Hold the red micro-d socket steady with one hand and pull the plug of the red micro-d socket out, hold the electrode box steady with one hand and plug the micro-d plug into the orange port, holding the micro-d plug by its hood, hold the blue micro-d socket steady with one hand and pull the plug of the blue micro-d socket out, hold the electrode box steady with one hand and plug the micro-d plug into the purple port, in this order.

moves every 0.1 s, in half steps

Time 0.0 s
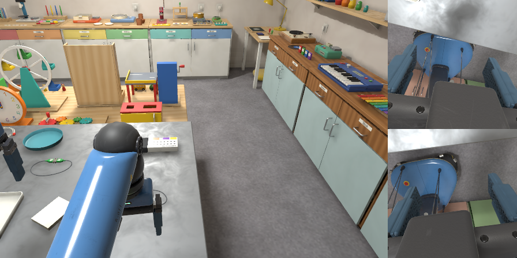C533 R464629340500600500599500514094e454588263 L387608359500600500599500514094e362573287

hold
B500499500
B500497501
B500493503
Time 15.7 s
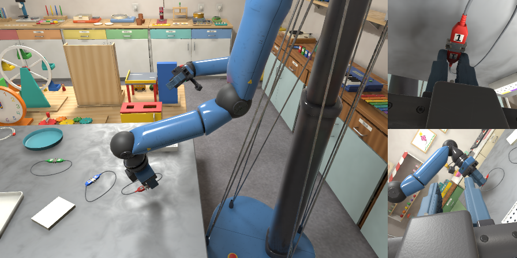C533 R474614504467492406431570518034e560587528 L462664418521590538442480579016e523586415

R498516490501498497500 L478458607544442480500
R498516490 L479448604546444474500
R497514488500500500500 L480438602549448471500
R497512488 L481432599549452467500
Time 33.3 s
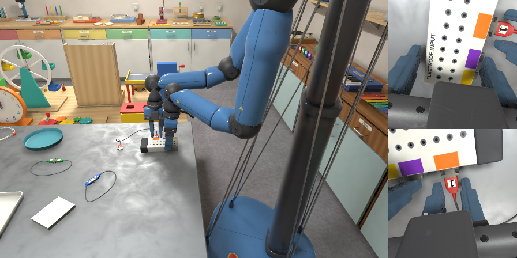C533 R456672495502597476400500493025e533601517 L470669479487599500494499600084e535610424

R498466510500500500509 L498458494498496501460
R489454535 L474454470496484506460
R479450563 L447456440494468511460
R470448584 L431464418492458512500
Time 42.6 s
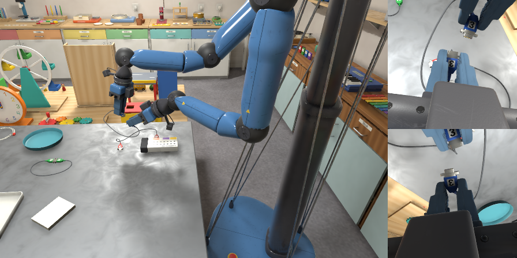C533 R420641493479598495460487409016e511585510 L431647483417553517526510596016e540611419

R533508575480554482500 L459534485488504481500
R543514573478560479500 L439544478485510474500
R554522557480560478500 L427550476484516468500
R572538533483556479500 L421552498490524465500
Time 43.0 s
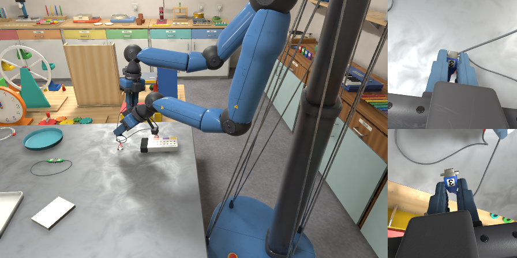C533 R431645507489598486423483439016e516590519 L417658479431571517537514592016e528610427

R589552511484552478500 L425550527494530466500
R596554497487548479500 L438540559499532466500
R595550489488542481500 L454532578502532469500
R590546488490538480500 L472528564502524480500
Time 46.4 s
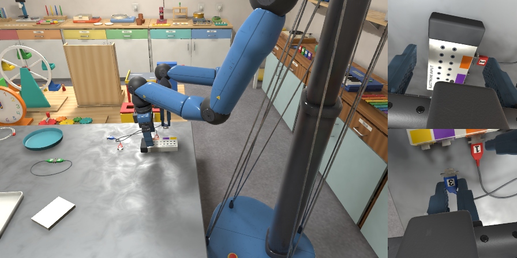C533 R466663504502596474400500491016e544606521 L453664478513599500493500600094e513605436

hold
hold
hold
R501520493502498499500 L503508501501500497500
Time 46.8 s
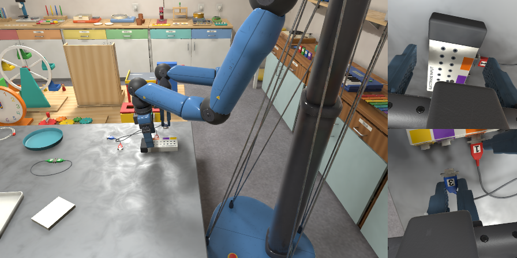C533 R466664504502596474400500491016e544606521 L453664478514599500493500600094e513605436

R502540484 L503518501501498497500
R501540482 L502522499
R500530485 L502522499
R502518488 L502518499
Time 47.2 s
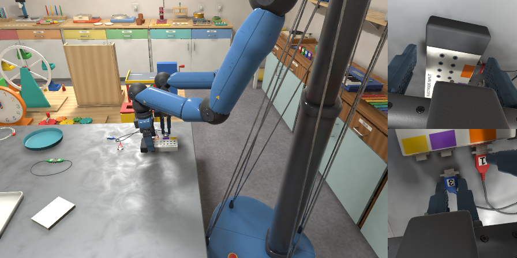C533 R466672501503597475400501491016e544606520 L454669478515599501492500600094e513605436

R502506490 L500510500
hold
R499500498
L500498500500500500460
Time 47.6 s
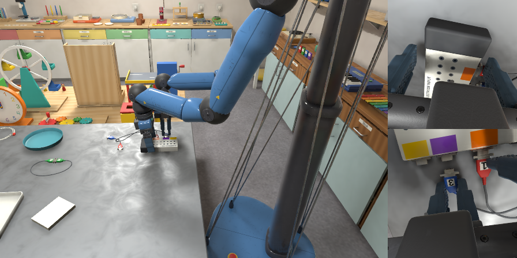C533 R466672500503597474400500491016e544606520 L453670478514599501492500600094e513605436

L500500500500500500460
L500500500500500500460
hold
L502498499500500500460
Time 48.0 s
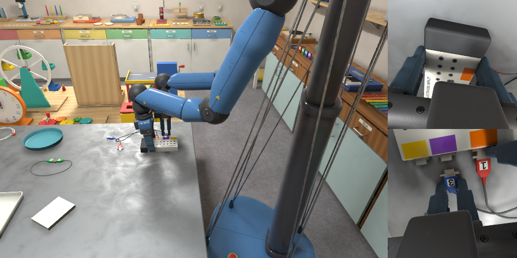C533 R466672500503597474400500491016e544606520 L453670478515599501492500600070e513605436

L502500499500500500490
L500500500500500500490
L501502502500500500490
L501504502
hold
hold
R500500500
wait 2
R500498494
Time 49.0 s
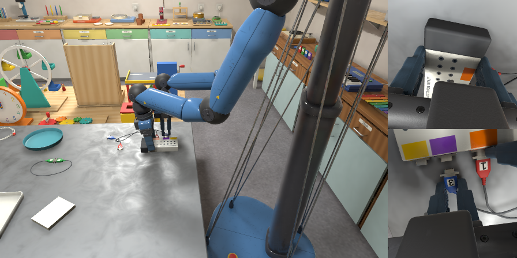C533 R466672500503597474400500491016e544606520 L453670478515599501492500600070e513605436

R500496489
R500496489
R501498491498500501500
R501498491 L500504504502498499500
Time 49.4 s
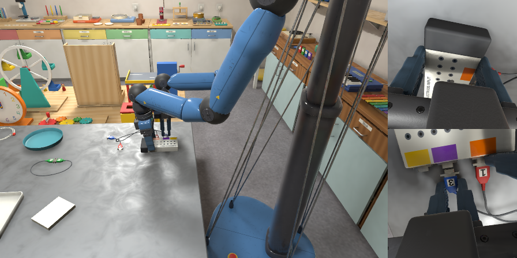C533 R466672497502597474400500490016e544606519 L453670478515599501492500600070e513605436

R502500488 L500504506503496501500
R501500487497500499500 L500504511503494501500
R501500482 L499504513504492500500
R502500480494498500500 L499504518
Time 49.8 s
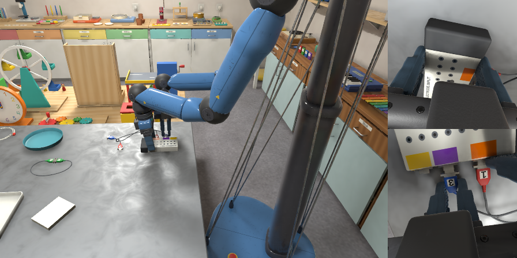C533 R466672497503597475400500491016e544606519 L453670478515599501492501600070e512605436

R502500478 L500504520507490501500
R500498480493500499500 L500504520
hold
R500500485 L500504515507492501500
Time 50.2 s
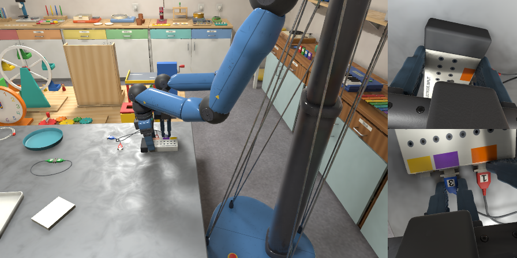C533 R466672496503597475400500491016e544606519 L453670479515599501492501600070e512605436

R500500489496500500500 L500504506504496500500
R500500496498500501500 L501504502503500501500
R498500501 L500504496500502500500
R498500501500498500500 L502504495500504500500
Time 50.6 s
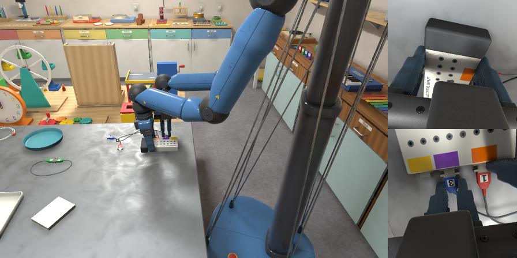C533 R466672496502597474400500491016e544606519 L453670479515599501492501600070e512605436

hold
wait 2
L501502497500502500500
R498500501500500500510 L502500499500500500514
R498500501500500500509
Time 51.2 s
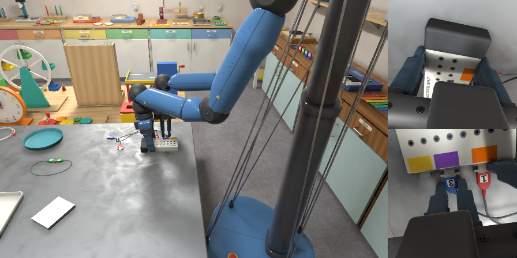C533 R466672496503597474401500490016e544606519 L453670478515599501492501600070e513605436

hold
hold
hold
hold
hold
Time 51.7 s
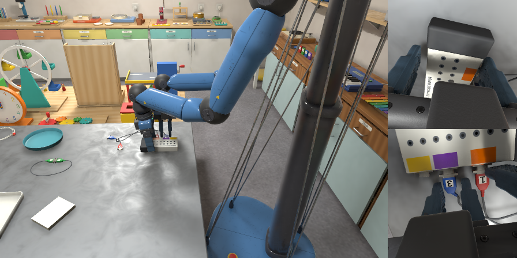C533 R466672496503597474401500490025e543605519 L454670478515599501492501600084e513605436

hold
R501486502 L498486501
R500470504 L496470502
R498452505 L496456502
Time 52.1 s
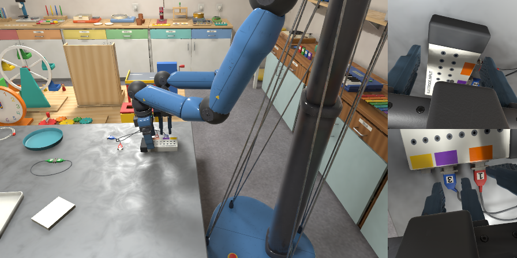C533 R466667496503597474400500490025e544606519 L453666478515599501493501600084e513605436

R497436508 L497442499
R498420510 L497430499
R500414511 L498426501
R501430508 L500440500
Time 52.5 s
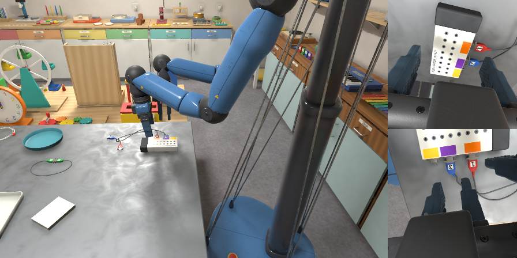C533 R466650499502597474400500490025e543605519 L453651478514599501493500600084e512604437

R500454506 L502462499
R502478504 L502482499
hold
hold
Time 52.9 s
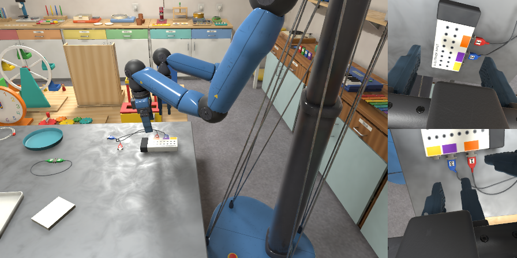C533 R466646499503597474401500490025e542605520 L453647478514599501492500600084e511604437

hold
hold
hold
hold
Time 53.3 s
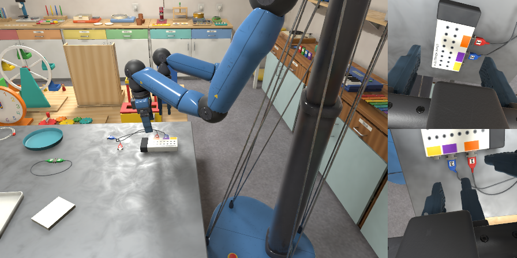C533 R466646499503597474401500490025e542605520 L453647478515599501492501600084e511604437

hold
hold
hold
hold
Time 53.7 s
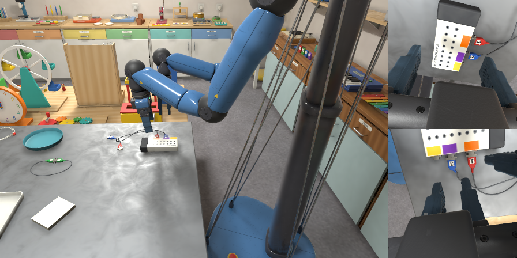C533 R466646499503597474401500490025e542605520 L453647478515599501493501600084e511604437

done
